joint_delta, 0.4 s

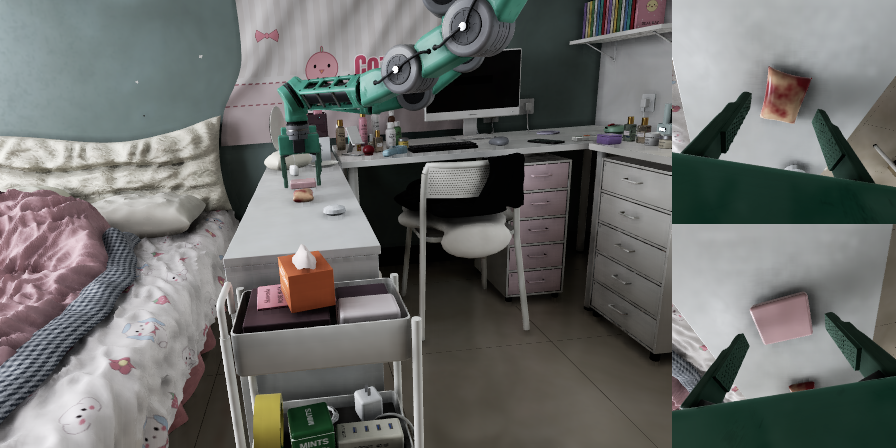R joints 23 -18 60 58 137 123 24, 424 -417 793, 0 0 -100, -100 0 0, 104. L joints -47 34 20 35 35 -109 -8, 425 -217 785, 0 0 -100, -100 0 0, 82. Torso joints 281. Base. Camera 412 1095 1033, -5 -96 -28, -99 8 -7

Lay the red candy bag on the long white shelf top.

R521376646574391664371500 L472377675577612302640522 B500500500
